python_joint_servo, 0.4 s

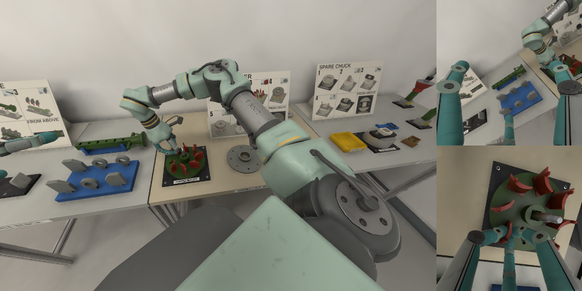R joints 100 21 -112 79 -112 111 66, 528 -172 58, -19 -23 -95, -68 73 -5, 4, tips 0 -12 147, 8 5 145, -8 5 146. L joints 93 57 -57 140 -134 79 -59, 465 125 349, 73 -56 -40, -61 -79 0, 142, tips 0 82 147, 71 -41 147, -71 -41 147. Torso joints 302. Base. Head -40 46. Camera 88 -51 519, 54 -45 -72, -64 -77 0
right.servo_j([1.743, 0.363, -1.952, 1.381, -1.962, 1.944, 1.147])
right.gripper.move(0.004)
right.move_thumb(0.000, -0.012, 0.147)
right.move_index(0.008, 0.005, 0.145)
right.move_middle(-0.008, 0.005, 0.146)
left.servo_j([1.619, 1.001, -0.994, 2.451, -2.344, 1.370, -1.033])
left.gripper.move(0.142)
left.move_thumb(0.000, 0.082, 0.147)
left.move_index(0.071, -0.041, 0.147)
left.move_middle(-0.071, -0.041, 0.147)
torso.move(0.302)
base.move(0.000, 0.000, 0.000)
head.move(-0.690, 0.796)

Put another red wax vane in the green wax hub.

right.servo_j([1.744, 0.365, -1.952, 1.385, -1.962, 1.945, 1.148])
right.gripper.move(0.009)
right.move_thumb(0.000, -0.015, 0.147)
right.move_index(0.011, 0.006, 0.145)
right.move_middle(-0.011, 0.006, 0.145)
